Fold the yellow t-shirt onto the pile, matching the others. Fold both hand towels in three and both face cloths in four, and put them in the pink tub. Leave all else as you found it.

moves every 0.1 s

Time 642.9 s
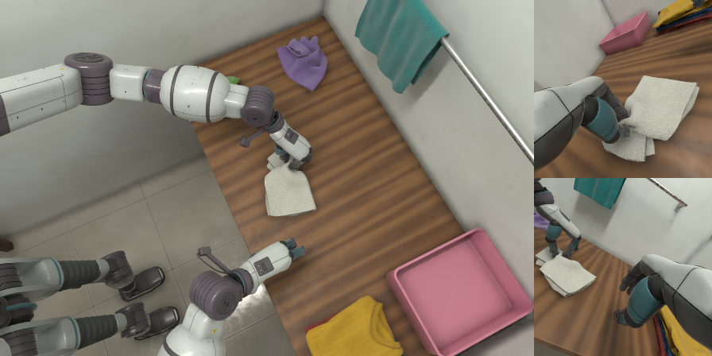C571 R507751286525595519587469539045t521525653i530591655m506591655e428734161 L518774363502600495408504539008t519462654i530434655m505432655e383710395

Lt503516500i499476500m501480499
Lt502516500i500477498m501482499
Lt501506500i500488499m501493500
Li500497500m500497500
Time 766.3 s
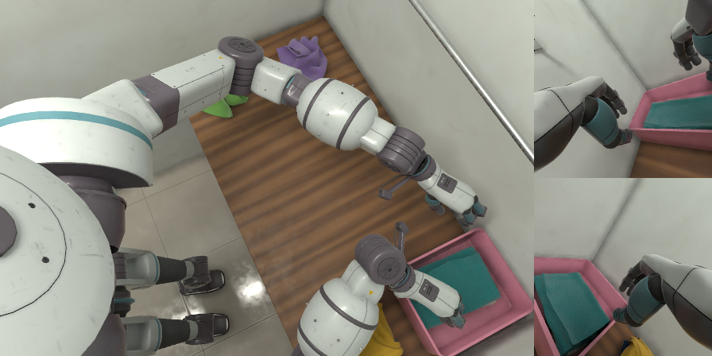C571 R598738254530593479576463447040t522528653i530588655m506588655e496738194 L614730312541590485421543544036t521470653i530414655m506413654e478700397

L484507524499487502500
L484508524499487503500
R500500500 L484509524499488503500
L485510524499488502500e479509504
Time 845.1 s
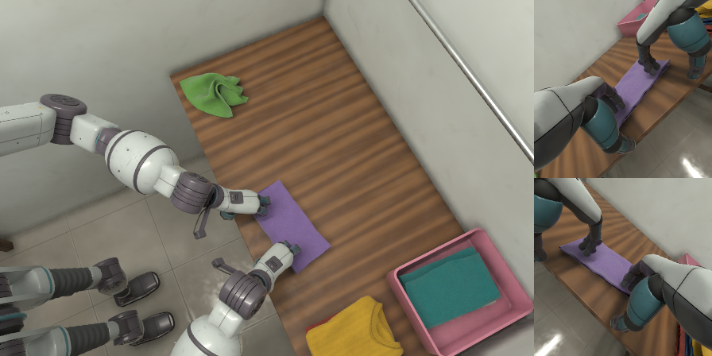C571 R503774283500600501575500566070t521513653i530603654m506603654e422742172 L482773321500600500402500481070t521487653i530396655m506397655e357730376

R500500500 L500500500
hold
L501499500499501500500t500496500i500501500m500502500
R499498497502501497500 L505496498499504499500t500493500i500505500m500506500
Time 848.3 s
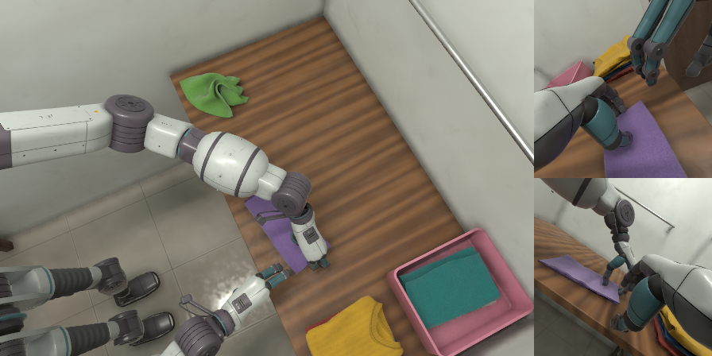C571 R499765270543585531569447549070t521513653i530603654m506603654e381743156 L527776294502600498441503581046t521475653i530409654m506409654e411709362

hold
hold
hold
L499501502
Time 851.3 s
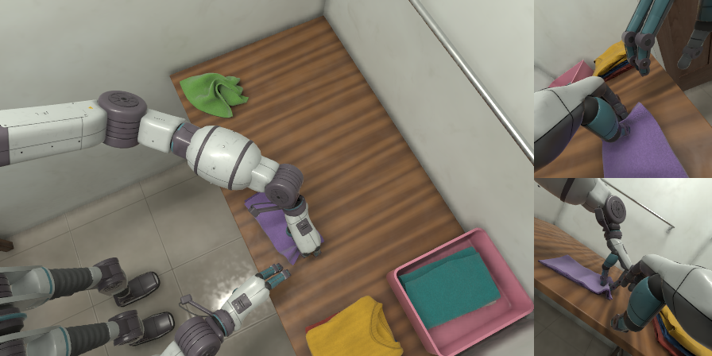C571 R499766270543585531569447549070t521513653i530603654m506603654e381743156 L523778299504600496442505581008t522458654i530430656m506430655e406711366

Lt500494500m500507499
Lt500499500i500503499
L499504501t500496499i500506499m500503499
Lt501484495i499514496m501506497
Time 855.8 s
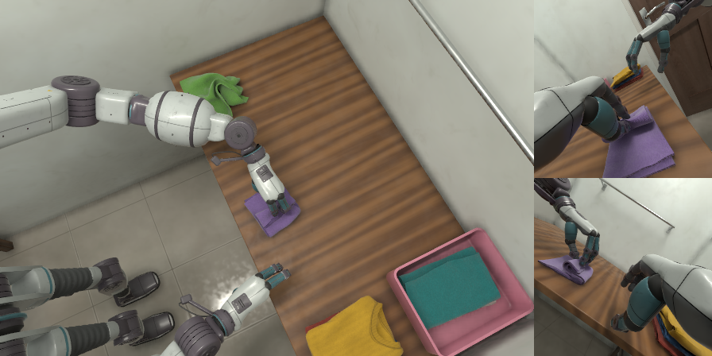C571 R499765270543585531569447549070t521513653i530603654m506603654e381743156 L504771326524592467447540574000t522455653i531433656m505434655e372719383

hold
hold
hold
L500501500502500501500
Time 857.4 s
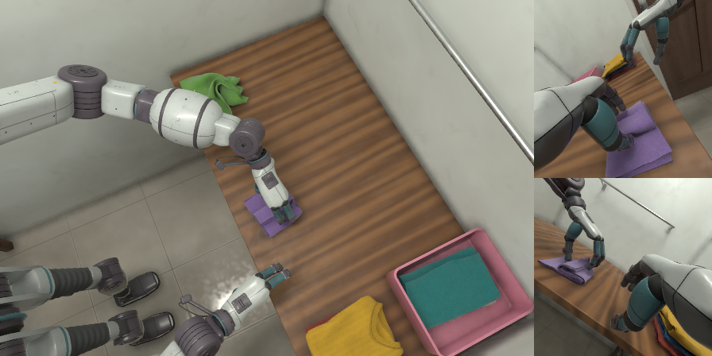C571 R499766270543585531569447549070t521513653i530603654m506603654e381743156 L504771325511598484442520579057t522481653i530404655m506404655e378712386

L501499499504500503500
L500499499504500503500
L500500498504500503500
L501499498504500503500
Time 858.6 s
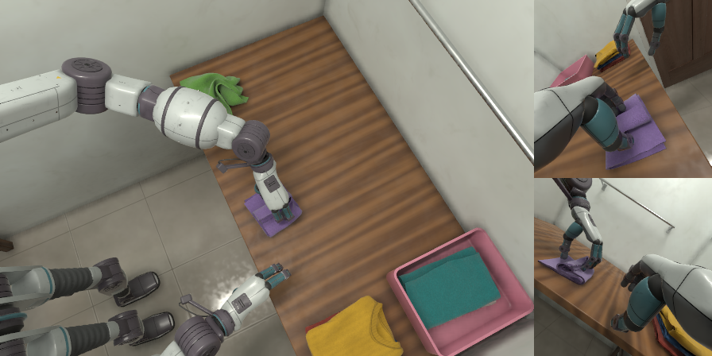C571 R499765270543585531569447549070t521513653i530603654m506603654e381743156 L502773328503600497441504581057t522481653i530404655m506404655e383708388

L495500507
L495501508
L495500508
L494500507
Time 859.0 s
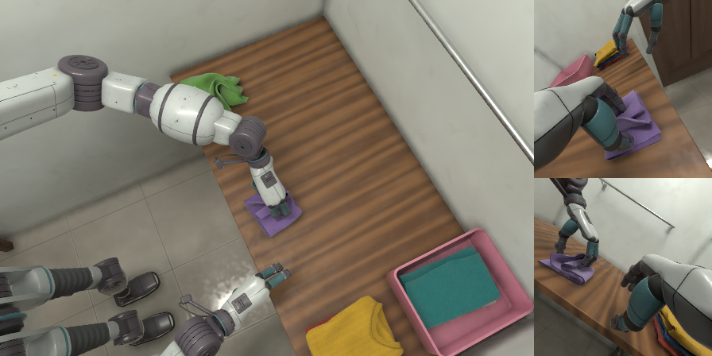C571 R499766270543585531569447549070t521513653i530603654m506603654e381743156 L499773331502600497441504581057t522481653i530404655m506404655e380707390

L495500507
L495500507
L495500507
hold
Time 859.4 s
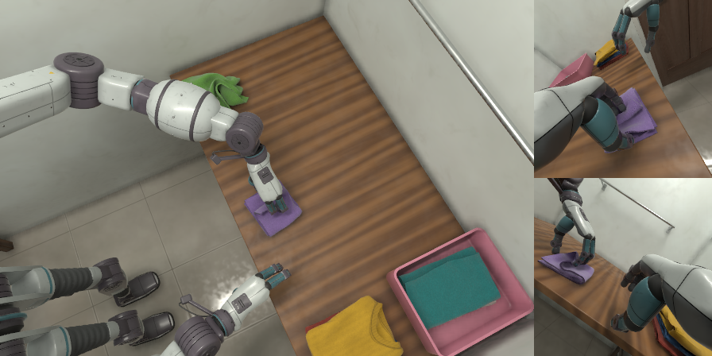C571 R499766270543585531569447549070t521513653i530603654m506603654e381743156 L497773334502600497441504581057t522481653i530404655m506403655e378707391

L499500502
hold
hold
L497500503
L494500507e496495506
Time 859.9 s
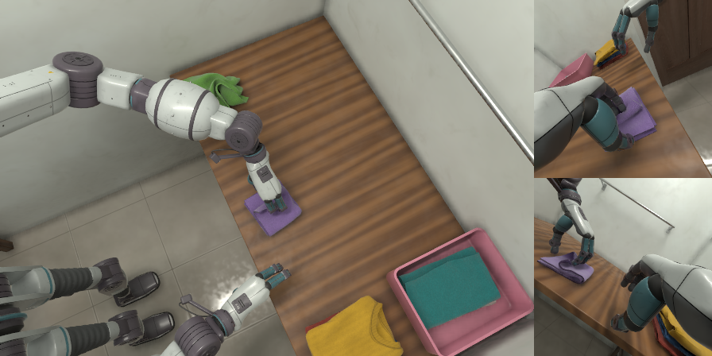C571 R499766270543585531569447549070t521513653i530603654m506603654e381743156 L497773335502600497441504581057t522481653i530403655m506403655e377707392

L493500510
L493500510
L493501510
L493500510
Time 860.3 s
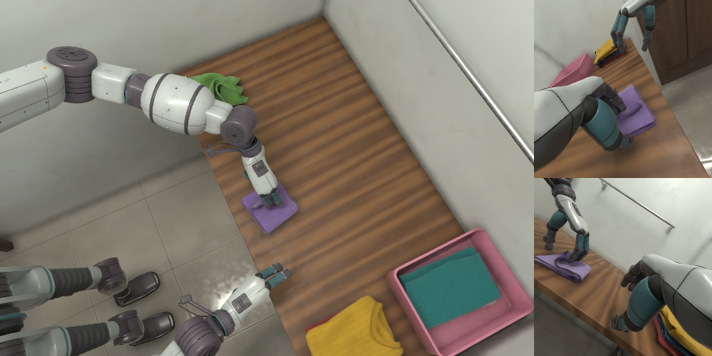C571 R499766270543585531569447549070t521513653i530603654m506603654e381743156 L494773339503600497441504581057t522481653i530403655m506403655e374705394

L493499510
L492499511
L492498510
L493495509
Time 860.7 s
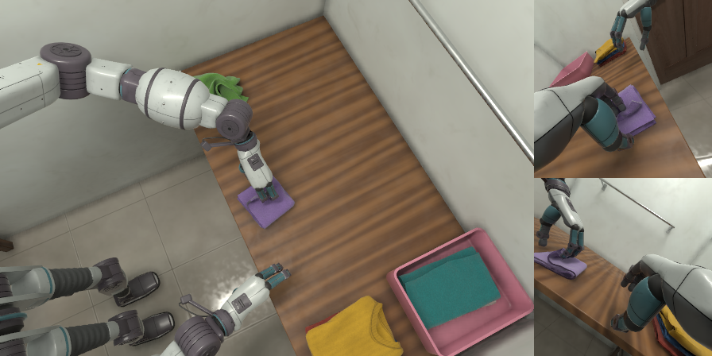C571 R499766270543585531569447549070t521513653i530603654m506603654e381743156 L490772343503600497441504581057t522481653i530403655m506403655e370704397

L495492508499500500500
L495491509
L495491507499500499500
L496490506499500499500
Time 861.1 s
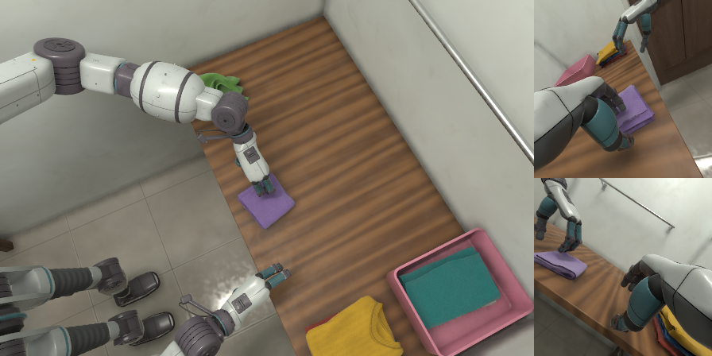C571 R499766270543585531569447549070t521513653i530603654m506603654e381743156 L489769346503600496441505581057t522481653i530403655m506403655e367703399

L496490506498500499500
L496490506
L497491505498500499500
L498490504
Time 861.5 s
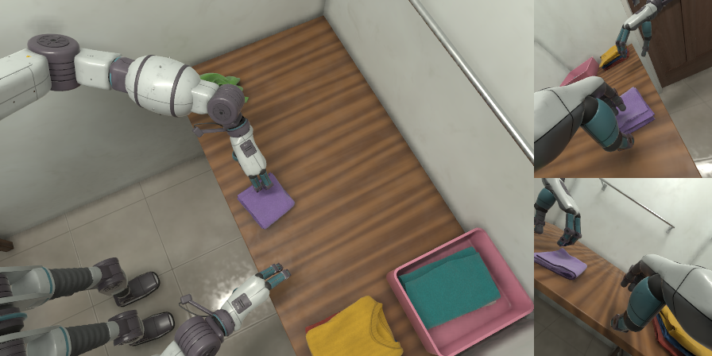C571 R499765270543585531569447549070t521513653i530603654m506603654e381743156 L487765348505600494442508581057t522481653i530403655m506403655e364701401

L498494502
hold
hold
hold
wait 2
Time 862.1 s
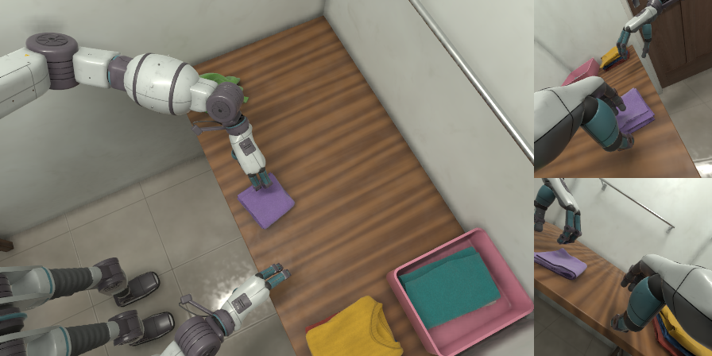C571 R499766270543585531569447549070t521513653i530603654m506603654e381743156 L487763349505600493442509581057t522481653i530403655m506403655e364701401

Le499505497
Le497516490
L500500499e495526483
Le496529479
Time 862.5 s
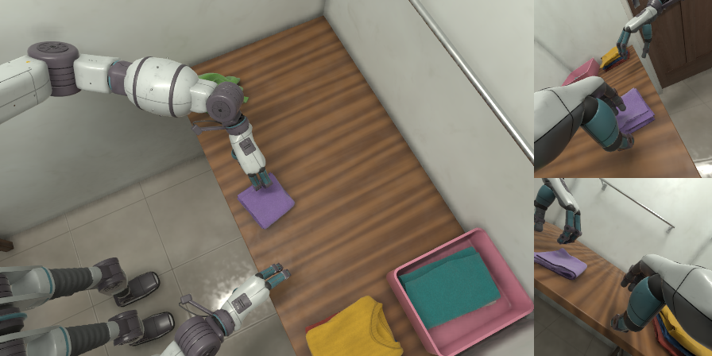C571 R499766270543585531569447549070t521513653i530603654m506603654e381743156 L487763349505600493442509581057t522481653i530404655m506404655e362707398

Le497529477
L501500500e498528475
L501500500e499528473
Le501527472
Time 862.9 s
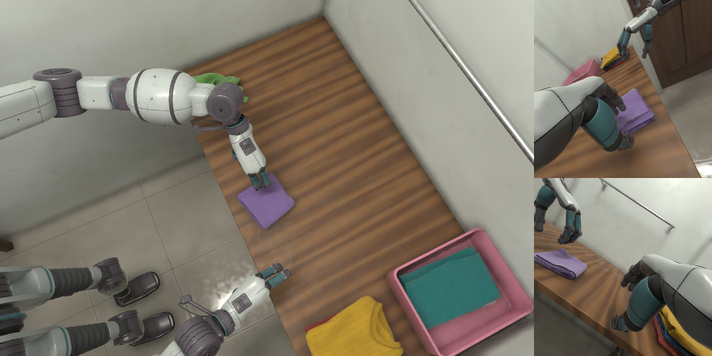C571 R499765270543585531569447549070t521513653i530603654m506603654e381743156 L487763349505600492442509581057t522481653i530404655m506404655e361719387

Le502527471
Le503526469
Le504523470
hold
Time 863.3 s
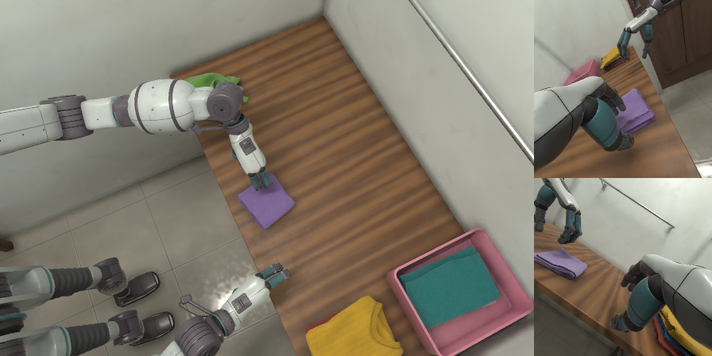C571 R499765270543585531569447549070t521513653i530603654m506603654e382743156 L486763349505600492442509581057t522481653i530404655m506404655e362729375

hold
hold
hold
hold
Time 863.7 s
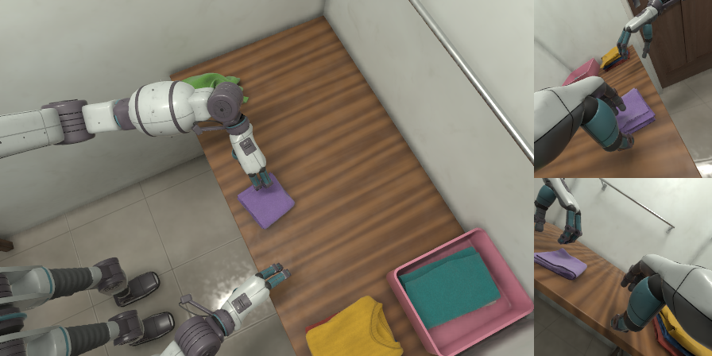C571 R499765271543585531569447549070t521513653i530603654m506603654e381743156 L487763349505600493442509581057t522481653i530404655m506404655e362730374

R498498507499500501500t500504500i500498500m500498500 L497496504499496499500t500498500i500502500m500502500
R496497514498499503500t500505500i500495500m500495500 L494493509499492498500t500497500m500501500e485505499
R495496518497499504500t500509500m500498500 L492492512499490498500t500488499i500507499m500504499
R495496518497499504500t500501500i500499500 L492493511499490498500t500498500i500502500m500502500
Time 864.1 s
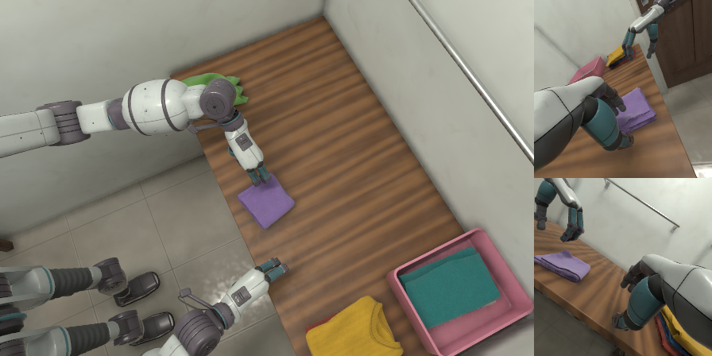C571 R498765275540587529571451551061t521518653i530599654m506600654e384745159 L485761352507599492434511575050t522477653i530406655m506405654e358732374

R496496518497499504500t500502500i500498500m500499500 L492492512499489498500t500493499i500505499m500504499
R496496519497499504500t500498500i500499500m500498500 L492493512498489498500t500504500i500498500m500500501
R495497519497500504500i500499500 L492492512498489498500
R495497520497500504500t500499500 L491493511499489498500m500499500
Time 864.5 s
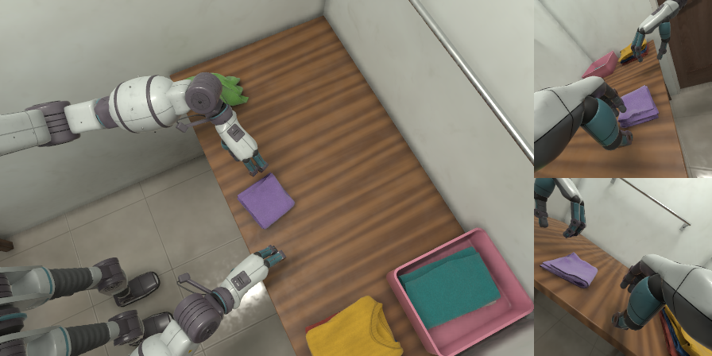C571 R496763283535590525573457553060t521518653i530598654m506599654e389747165 L481758357511599491424514563047t522475653i530408654m506407655e349733374

R495498520497499504500 L491493512499488498500
R496498521496499504500 L491493512498487498500
R496499522496499505500 L491493512498487498500
R496498522497499505500 L491494512499487497500
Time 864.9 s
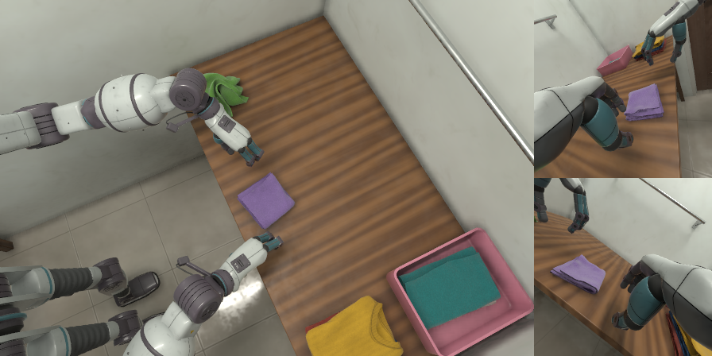C571 R494763290530593521575463555060t521518653i530598654m506598654e394750174 L478755361515598492415517550049t522477653i530407654m506407654e341734373

R495499523497499505500 L491495512499487497500
R495500523496499504500 L491495511499487497500
R496500524497500504500e512503525 L492495512499487497500
R497501524497500504500 L492496511500487497500
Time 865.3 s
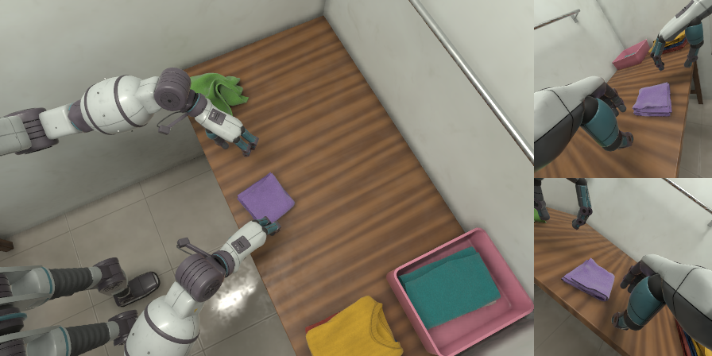C571 R491763301523596517576472558060t521518653i530598654m506598654e399752185 L474752367521598493407522530049t522477653i530407654m506407654e332737369

R496502525497500504500 L492496510500487497500e485509483
R496503525497500503500 L492497510500487497500
R496503525498500503500e516500520 L493497510500487497500
R497503523498500503500e525497512 L493497509500487497500
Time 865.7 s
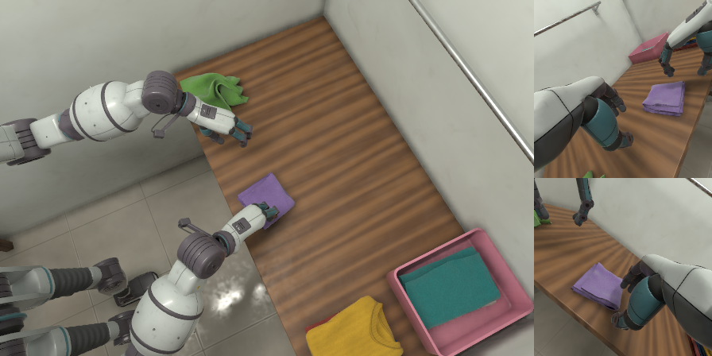C571 R490764311518598513578478559060t521518653i530598654m506598654e403753195 L471751372526596497404526512050t522477653i530407654m506407654e327740362

R498505521497500504500e522496513 L493497508501488497500
R498506520497500504500e521496512 L494498508501488497500
R498504518498499503500e524494508 L494497508500488497500
R497507515498500503500e518496508 L494500507500489498500
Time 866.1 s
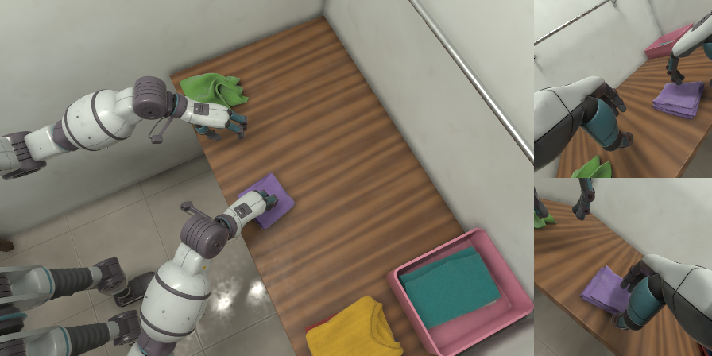C571 R488767320513599509579484560060t521518653i530598654m506598654e413751200 L468750376530595502405530495050t522477653i530407654m506407654e323744354

R499506514498500503500e509498512 L495498507501489498500
R498507512498500503500e505499513 L495499507501490498500
R498510510498500503500e512497506 L495500506500490498500
R499514507498500503500e518494499 L496500505500490498500
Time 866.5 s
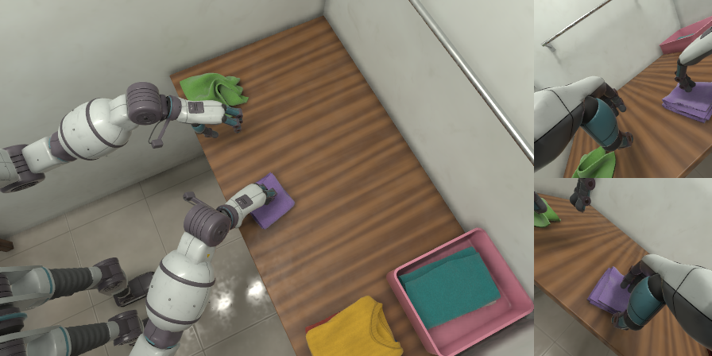C571 R487770325509599506579490560060t521518653i530598654m506598654e418750204 L466749379533594506408533480050t522477653i530407654m506407654e322748345

R501515503e513495496 L498499503
R501512501
R499510500
R499506501
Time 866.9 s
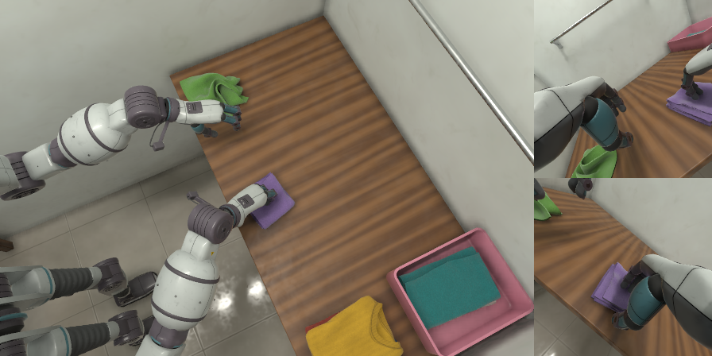C571 R488775326507600505580491560060t521518653i530598654m506598654e420749203 L466749380533594508409534476050t522477653i530407654m506407654e322749341

R500504500
R500503500
R500502499
hold
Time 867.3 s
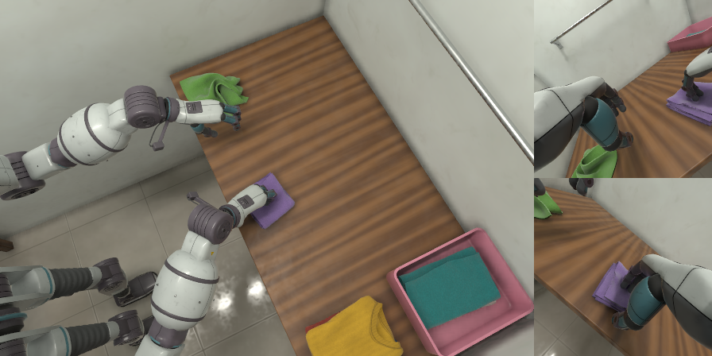C571 R487777326507600505579491560060t521518653i530598654m506598654e420749203 L466749380533594509409534476050t522477653i530407654m506407654e322749341

hold
hold
R490501495501502499500
R480502491502505497500
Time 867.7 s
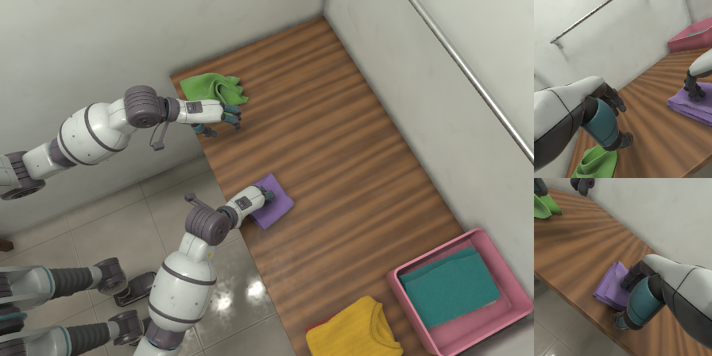C571 R485777324508599506581490558060t521518653i530598654m506598654e418749202 L466749380533594509409534476050t522477653i530407654m506407654e322749341

R477502490502507496500
R480501491502506496500
R486503494503505495500
R490504496503504494500
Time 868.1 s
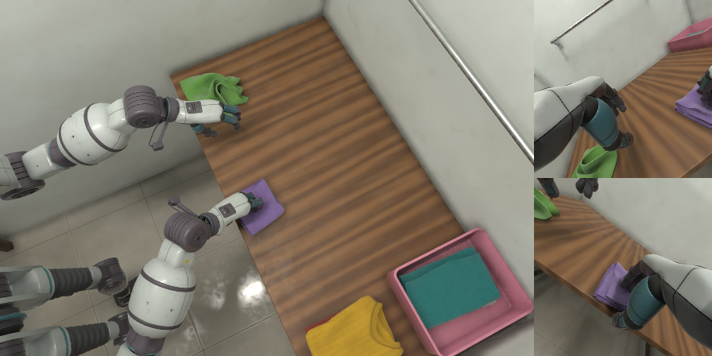C571 R478778321516598509584482551060t521518653i530598654m506599654e407752198 L466749380533594509409534476050t522477653i530407654m506407654e322749341

R493504497503503494500
R494503497504502493500
R494504498504502492500e484502489
R494504498504502492500
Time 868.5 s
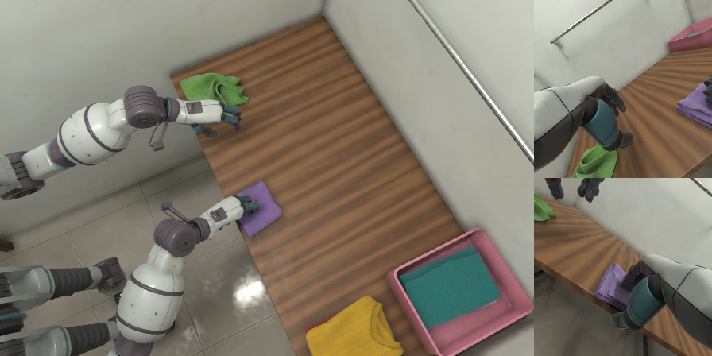C571 R476779320526596514583471547060t521518653i530598654m506599654e399753194 L466749380533594509409534476050t522477653i530407654m506407654e322749341

R495505498505502492500m500499500
R496505498505502492500
R496505498504502492500
R496504499504502492500
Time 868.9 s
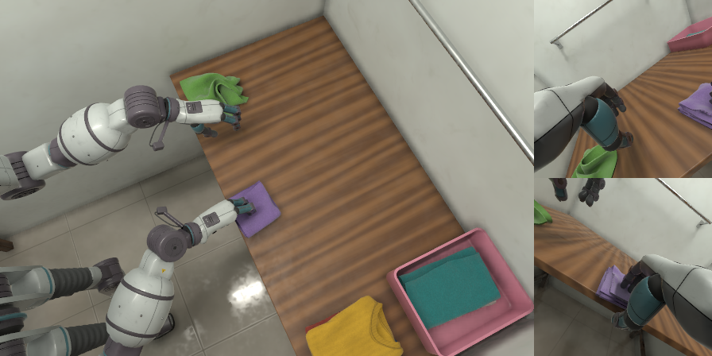C571 R475780320537591519580458542060t521518653i530598654m506598654e392754191 L466749380533594509409534476050t522477653i530407654m506407654e322749341

R496505499505502492500
R496505499505502491500
R497505499504501491500e489500494
R497505499504501492500e497499492
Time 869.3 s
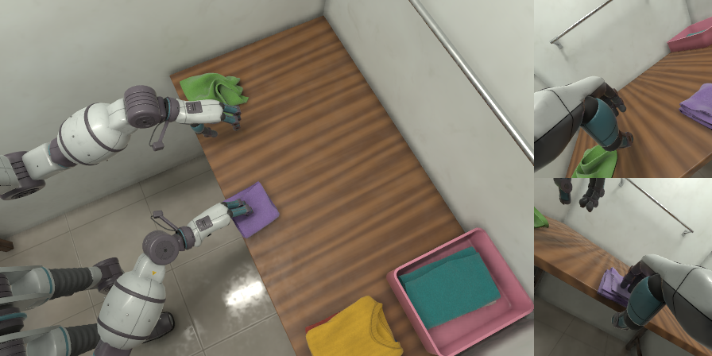C571 R474781320547585523576448538060t521518653i530598654m506598654e384754190 L466749380533594509409534476050t522477653i530407654m506407654e322749341

R498505499504501492500e499498492
R498504499504501492500e498499494
R498504499504501492500e495500497
R497505499504501492500e492500499
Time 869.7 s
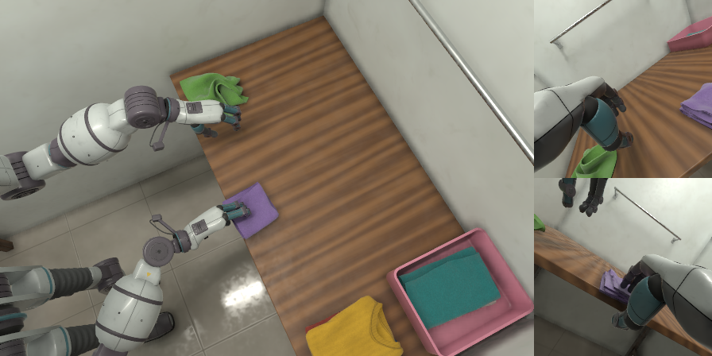C571 R473783319558577528569436533060t521518653i530598654m506598654e383754187 L466749380533594509409534476050t522477653i530407654m506407654e322749341

R498504499504501492500
R498505499503500493500
R499504499503500493500
R499503499504500493500
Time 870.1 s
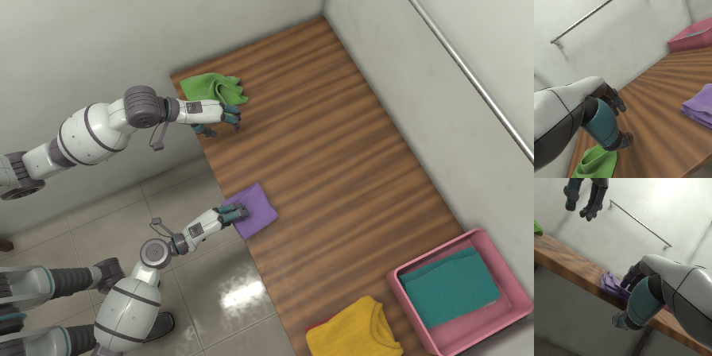C571 R473784319566568531562427529060t521518653i530598654m506598654e381753186 L466749380533594509409534476050t522477653i530407654m506407654e322749341

R499504499504500493500
R499504499503500493500
Ri500499501
R500501500501500498500
